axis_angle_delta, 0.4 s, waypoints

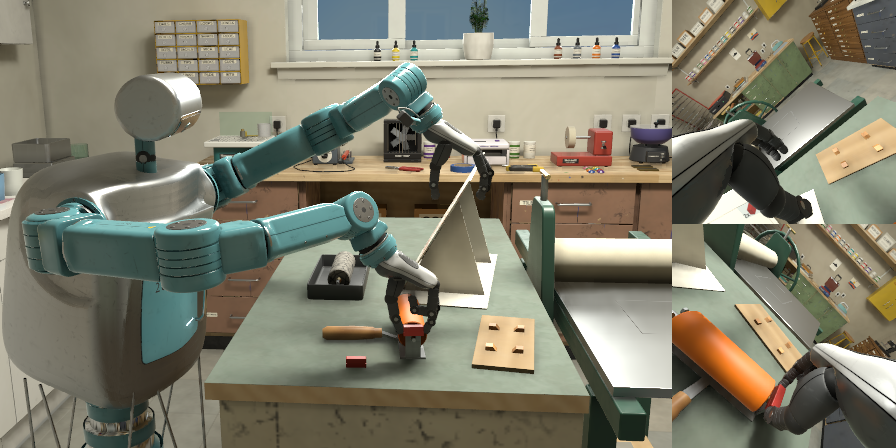R 648 -30 60, 0 0 -100, 94 33 0, 17, tips 16 24 124, 16 67 125, 7 43 68. L 678 174 255, 0 0 -100, -95 -32 0, 68, tips 15 -5 125, 21 -88 126, 4 -88 126. Base. Camera 937 -1165 511, -34 91 -23, 94 35 -1

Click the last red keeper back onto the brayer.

right position: 0.0 0.0 0.5; rotation: 0.17 -0.92 -0.34 0.2; gripper: 0.2; thumb: 0.1 1.4 -0.4; index: 0.2 -1.4 -0.4; middle: 0.0 0.0 -0.4
left position: 0.0 0.0 0.0; gripper: 6.8; thumb: 0.0 0.0 0.0; index: 0.0 0.0 0.0; middle: 0.0 0.0 0.0
